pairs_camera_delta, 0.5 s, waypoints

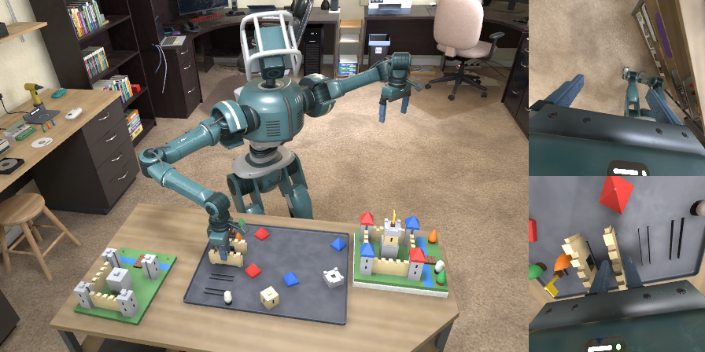R -130 258 1306, 6 82 57, -20 57 -80, 26. L 496 -237 1510, 6 82 57, -83 35 -42, 110. Base. Camera 1006, -5 -82 -57

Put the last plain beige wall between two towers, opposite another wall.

R: position x=+1 y=+6 z=+3 grip=-26 | L: position x=+0 y=+0 z=+0 | base forward=+0 left=+0 turn_left=+0.0
